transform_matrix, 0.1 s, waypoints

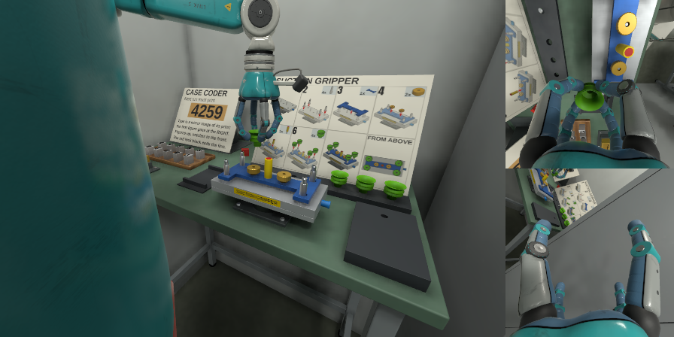R 419 -252 300, 39 91 -16, 91 -36 20, 126, tips 0 -73 123, 72 0 123, 0 72 123, -72 0 123. L 364 455 142, 0 0 -100, -29 -96 0, 31, tips 0 21 122, 21 0 122, 0 -23 123, -23 0 123. Base. Head 59 23. Camera 124 79 253, 47 79 -40, 86 -52 0
right matrix: -0.125 0.912 0.391 0.419 0.230 -0.356 0.906 -0.252 0.965 0.203 -0.165 0.300; gripper: 0.126; thumb: 0.000 -0.073 0.123; index: 0.072 0.000 0.123; middle: 0.000 0.072 0.123; ring: -0.072 0.000 0.123
left matrix: 0.958 -0.287 -0.003 0.364 -0.287 -0.958 0.002 0.455 -0.004 -0.001 -1.000 0.142; gripper: 0.031; thumb: 0.000 0.021 0.122; index: 0.021 0.000 0.122; middle: 0.000 -0.023 0.123; ring: -0.023 0.000 0.123
base: 0.000 0.000 0.000
head: 1.029 0.409

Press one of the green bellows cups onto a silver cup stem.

right matrix: -0.126 0.911 0.392 0.420 0.230 -0.357 0.905 -0.253 0.965 0.204 -0.165 0.301
left matrix: 0.957 -0.291 -0.004 0.346 -0.291 -0.957 0.000 0.464 -0.004 0.001 -1.000 0.141; gripper: 0.016; thumb: 0.000 0.005 0.114; index: -0.001 0.000 0.111; middle: 0.000 0.002 0.110; ring: 0.000 0.000 0.111
base: 0.000 0.000 0.001
